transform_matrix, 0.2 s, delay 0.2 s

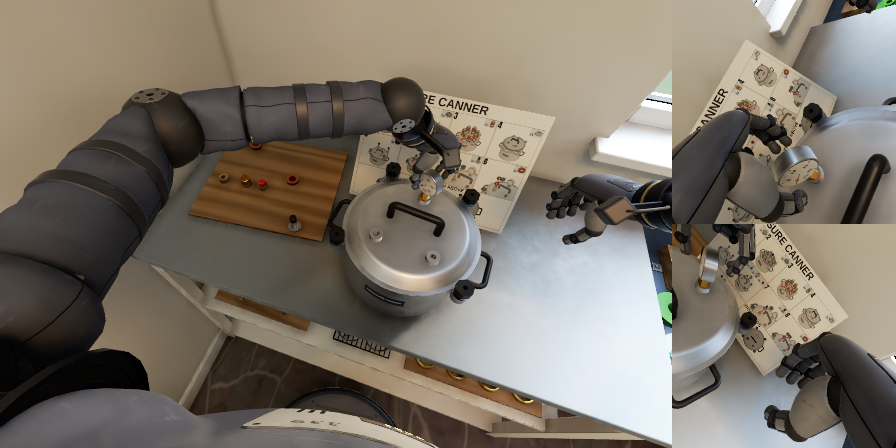R 482 -300 277, 0 0 -100, 96 27 0, 34, tips 16 22 124, 21 71 125, 4 72 125, -13 72 121, -28 74 109. L 575 -83 246, 0 0 -100, -67 75 0, 52, tips 16 -13 124, 24 -81 125, 6 -80 125, -10 -41 63, -22 -39 58. Base. Head 12 57. Camera 119 14 728, 54 11 -84, 20 -98 0
right matrix: -0.267 0.964 0.000 0.482 0.964 0.267 -0.002 -0.300 -0.002 0.000 -1.000 0.277; gripper: 0.034; thumb: 0.016 0.022 0.124; index: 0.021 0.071 0.125; middle: 0.004 0.072 0.125; ring: -0.013 0.072 0.121; little: -0.028 0.074 0.109
left matrix: -0.745 -0.667 0.003 0.575 -0.667 0.745 0.001 -0.083 -0.003 -0.001 -1.000 0.246; gripper: 0.052; thumb: 0.016 -0.013 0.124; index: 0.024 -0.081 0.125; middle: 0.006 -0.080 0.125; ring: -0.010 -0.041 0.063; little: -0.022 -0.039 0.058
base: 0.000 0.000 0.000
head: 0.201 0.991

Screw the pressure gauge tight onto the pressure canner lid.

right thumb: 0.015 0.022 0.124; index: 0.022 0.072 0.125
left matrix: -0.745 -0.667 0.003 0.575 -0.667 0.745 0.001 -0.087 -0.003 -0.001 -1.000 0.248; thumb: 0.016 -0.014 0.124; middle: 0.005 -0.080 0.125; ring: -0.010 -0.041 0.065; little: -0.022 -0.039 0.059
